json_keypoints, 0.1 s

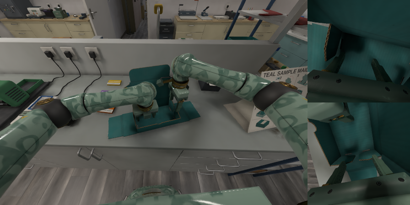R 492 -143 79, -3 2 -100, 98 18 -3, 73. L 462 10 16, 15 3 -99, 18 -98 0, 74. Base. Head -5 49. Camera 152 -6 483, 66 -6 -75, -8 -100 0
{"right": {"points": [495.3, -145.3, 199.0, 445.9, -151.3, 80.3, 537.3, -134.8, 77.8]}, "left": {"points": [443.5, 7.0, 134.5, 470.4, -36.2, 16.1, 453.0, 56.5, 15.9]}, "base": [0.0, 0.0, 0.000], "head": [-0.083, 0.849]}

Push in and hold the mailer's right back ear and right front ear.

{"right": {"points": [497.0, -146.2, 189.9, 449.7, -151.1, 71.0, 537.6, -135.2, 68.9]}, "left": {"points": [443.9, 8.0, 122.4, 469.8, -36.1, 4.1, 452.4, 56.6, 3.3]}, "head": [-0.081, 0.849]}
